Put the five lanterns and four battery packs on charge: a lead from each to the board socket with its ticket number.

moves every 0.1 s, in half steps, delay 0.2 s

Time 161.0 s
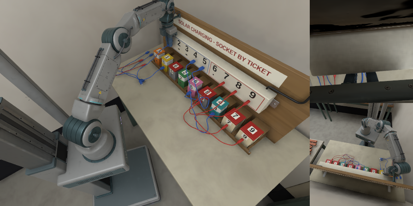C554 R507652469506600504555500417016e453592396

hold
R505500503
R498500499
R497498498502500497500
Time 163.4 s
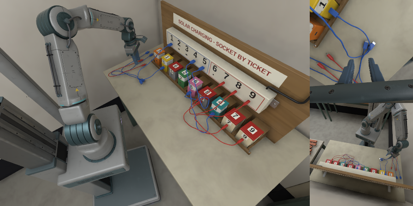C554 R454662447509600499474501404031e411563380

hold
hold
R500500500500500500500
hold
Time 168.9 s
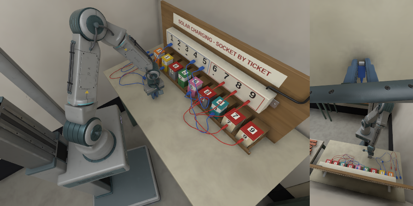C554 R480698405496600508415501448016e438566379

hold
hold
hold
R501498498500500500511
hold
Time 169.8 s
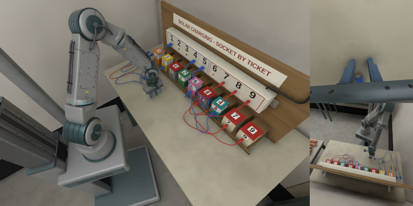C554 R479698407496600508415501448027e437566380

R488500519488500493500
R489500521488500493500
R492500516490500494500
R495500508493500496500
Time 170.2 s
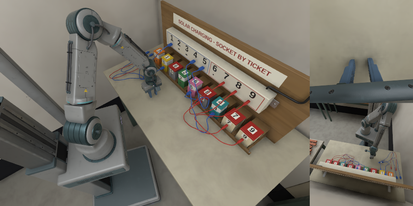C554 R477698410499600503415501448027e432568384

R497500505
hold
hold
R499484502500500500504
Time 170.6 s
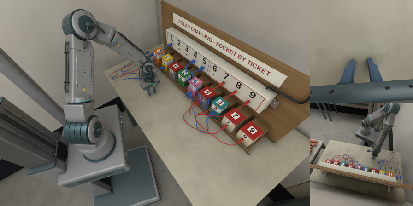C554 R476698412502600498415501448027e426570387

R496464507
R489444521500494500500
R482436540498486499500
R474450564497474498500
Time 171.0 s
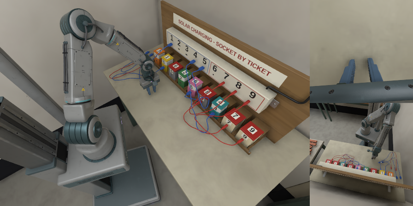C554 R476694413502600498415501448027e425569386

R468470584495464497500e462514516
R464482591495460497500e466524524
R466482585498462496500e474522522
R474484564499472497500
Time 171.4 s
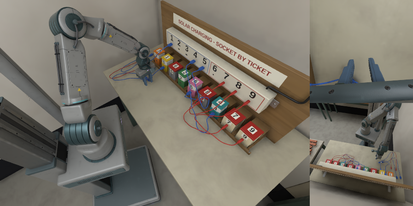C554 R470684426504600496425501434031e417567385

R484490544498482499500
R492496523498490499500
R496498510500494500500
hold
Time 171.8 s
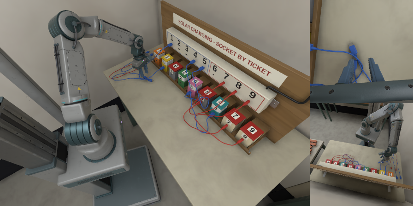C554 R465681440507600496441501419031e413571389

hold
hold
R487502506502492501485
R471506512502484501500
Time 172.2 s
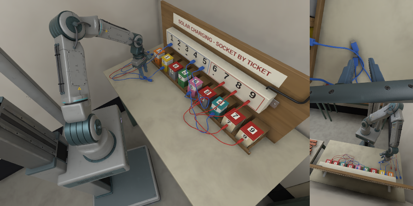C554 R464681442507600496443500418031e413572389

R447510521502470501500
R428516528501458503500
R425522529502456504500
R436528526501462503500
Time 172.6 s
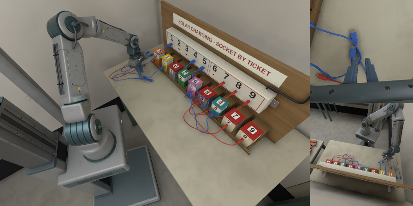C554 R456682445507600498458501409016e411571389

R462532516501476503500
R487532506
R503522499500498500500
hold
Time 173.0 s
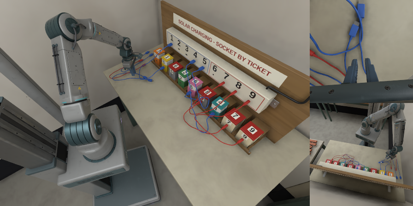C554 R445688450505600500479501402016e409573390

hold
hold
hold
hold
R501512498
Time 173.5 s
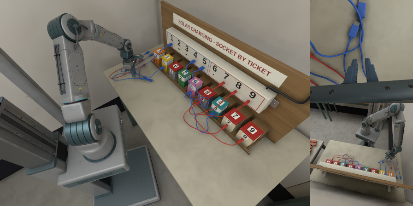C554 R445690450506600500480501402016e409574391

R502526497
R504534498
R504532498502500501500
R504522498
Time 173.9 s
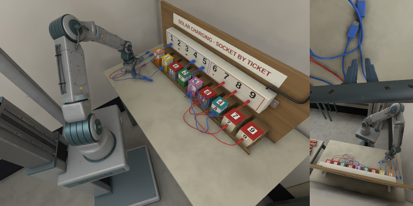C554 R445694449506600500480501402016e409576393

R501512498
hold
hold
R500500500500500500484
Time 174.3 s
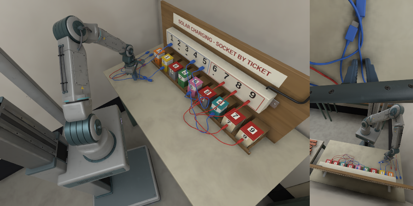C554 R446698449505600500480501402016e411578395

hold
hold
hold
R498498499
R491488499
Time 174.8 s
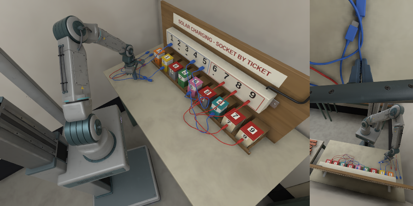C554 R446698449505600500480501402002e411578395

R483478501
R468482501
R454492502
R448498503
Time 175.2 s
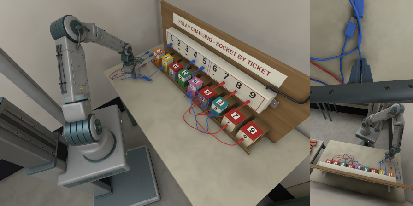C554 R443695449505600500480501402002e410576393

R450498501
R455498500
R463498503
R477498502
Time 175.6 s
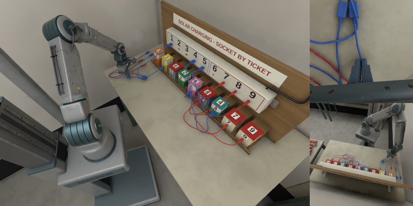C554 R433695450505600500480501402002e404575392

R490500501
hold
R498500499
hold
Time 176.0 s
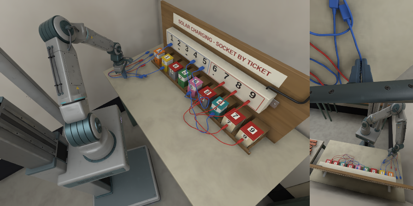C554 R428695450505600500480501402002e401575391

hold
hold
R495490497500492500500
R487478494500484500500
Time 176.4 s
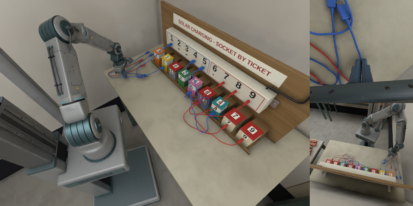C554 R428695450505600500480501402002e401575391

R479466492500476500500
R474462488500470500500
R472472477498464499500
R469486466498460499500
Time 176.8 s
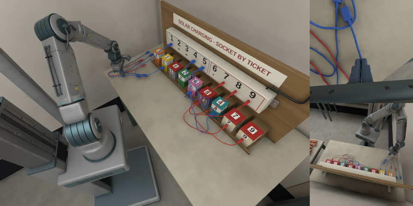C554 R425689449505600501493501400002e400572388

R472500459500458500500
R478510453499458502500e503478476
R496516450499454502500
R510518450500452500500
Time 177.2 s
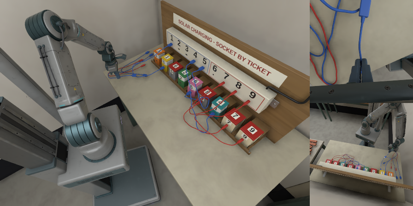C554 R419687441505600502523501403002e400566381

R525520452500452500500
R531520451500452500500
R534520453500452500500
R532520456500454500500
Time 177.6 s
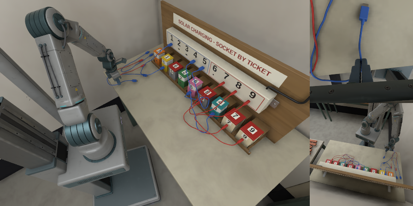C554 R422691431504600504555501417002e405562378

R525522468500466500500
R514522481500480500500
R505516492
R502508497
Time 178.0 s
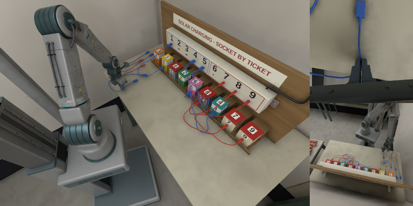C554 R428696423503600505577501436002e414561377

hold
hold
R500500500
hold
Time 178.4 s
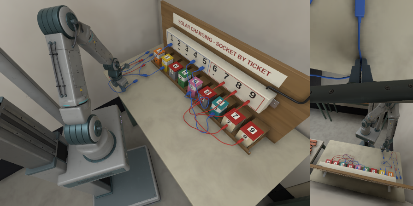C554 R428698422503600505578501437002e415562378

R500500500500500500540
R500500500500500500540
R500500500500500500540
R500500500500500500512
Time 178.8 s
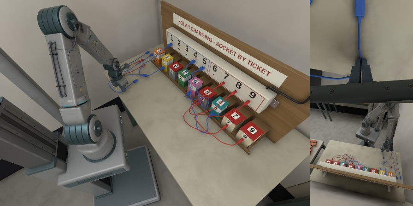C554 R428698422503600505578501437002e415562378

R500498500
R499486497
R500470500
R507454507500502500500
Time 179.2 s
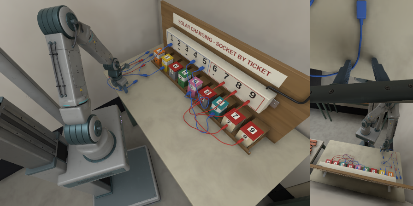C554 R428698423503600505578501437044e415562378

R518442521501506498464
R537434542501512498500
R553434562502516497500
R558444570502516497500
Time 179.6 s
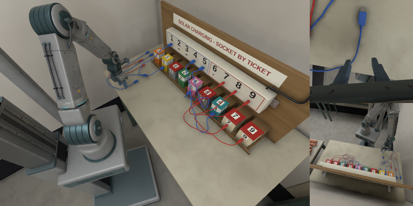C554 R431687425504600506576501435030e415558373

R553460562502514497500
R535490541503510499500
R518516521
R506518506
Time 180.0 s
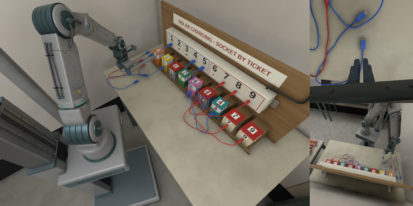C554 R442676439507600507568500427006e417558373

hold
hold
hold
R500500500500500500525
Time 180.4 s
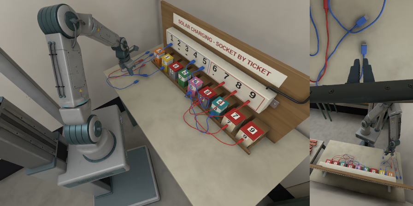C554 R443679440506600507568501426006e418560376

hold
hold
hold
R500502500
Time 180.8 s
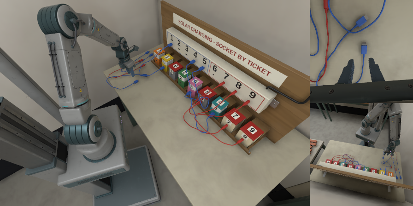C554 R443679440506600507568501426031e418560376

R503512499500502500500
R504526500500504500500
R507540500500506500500
R509548501500508500500
R509552501500508500500
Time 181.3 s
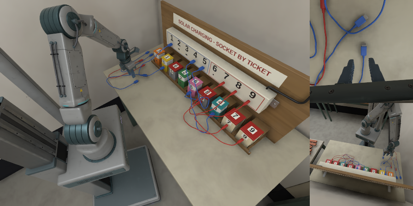C554 R444682440506600507567501425031e418561378

R509552501500508500500
R507544500501508498500
R504534500501506498500
R503520499
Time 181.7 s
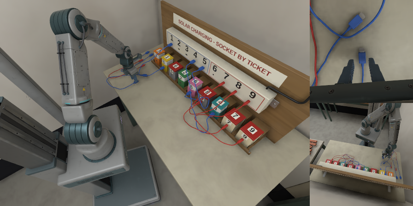C554 R446694440507600506562501421031e420567384

R503510499500502500469
hold
hold
hold
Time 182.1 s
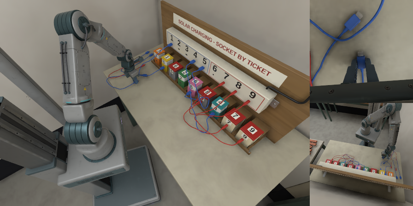C554 R447698440508600506559500420016e420570387

R500496500
R498482499
R499460497
R510430492e492464460
R523406486e497452444
